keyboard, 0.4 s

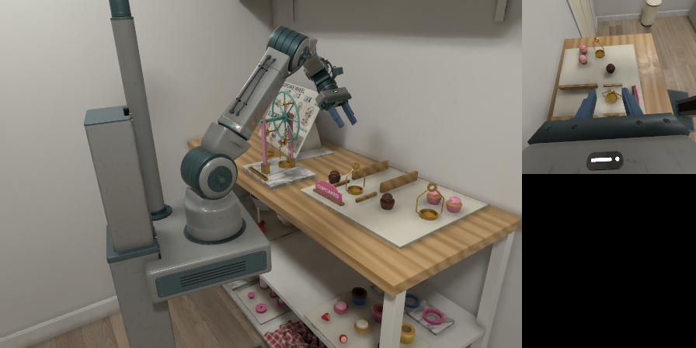R 267 359 1242, 38 71 -59, -84 0 -54, 46. Base. Camera 1464, -2 39 92, 100 5 0

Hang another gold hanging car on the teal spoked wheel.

> d14 f75 s16 i2 e10
